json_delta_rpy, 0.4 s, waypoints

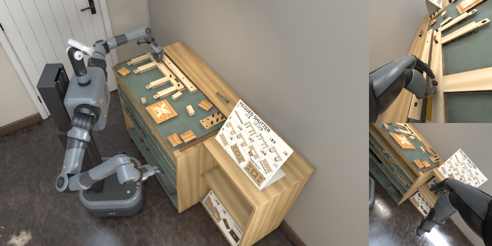R 373 -449 1005, 1 -1 -100, 70 72 0, 96, tips 17 -13 122, 29 106 123, 6 107 125, -18 107 121. L 395 646 889, 3 -2 -100, -82 57 -3, 10, tips 17 -28 124, 25 -65 125, 6 -44 75, -13 -40 66. Base. Camera 534 -1190 2294, 2 65 -76, 100 -4 0

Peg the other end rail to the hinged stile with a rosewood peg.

{"right": {"position": {"x": -0.3, "y": 0.0, "z": -0.2}, "thumb": {"thumb_x": -0.1, "thumb_y": 0.1, "thumb_z": 0.0}, "index": {"index_x": 0.0, "index_y": -0.1, "index_z": 0.0}, "middle": {"middle_x": 0.0, "middle_y": -0.1, "middle_z": 0.0}, "ring": {"ring_x": 0.0, "ring_y": -0.2, "ring_z": 0.1}}, "left": {"position": {"x": 13.4, "y": -25.7, "z": 34.2}, "thumb": {"thumb_x": -0.3, "thumb_y": 0.0, "thumb_z": 0.0}, "index": {"index_x": 0.4, "index_y": -0.7, "index_z": 0.1}, "middle": {"middle_x": 0.0, "middle_y": 0.0, "middle_z": 0.1}, "ring": {"ring_x": -0.1, "ring_y": -0.2, "ring_z": -0.5}}, "base": {"forward": 0.0, "left": 0.1, "turn_left": 0.0}}
